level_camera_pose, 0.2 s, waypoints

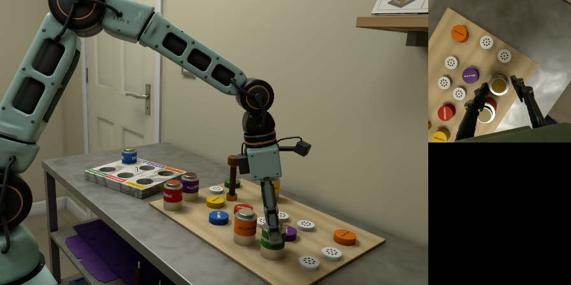R 143 371 743, 22 98 -1, -5 0 -100, 61. Base. Camera 450, 1 25 97, 100 -5 0
R536593436522598499495500400061 B500500500

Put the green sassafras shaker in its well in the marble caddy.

R536593436521598499496500400034 B501501500
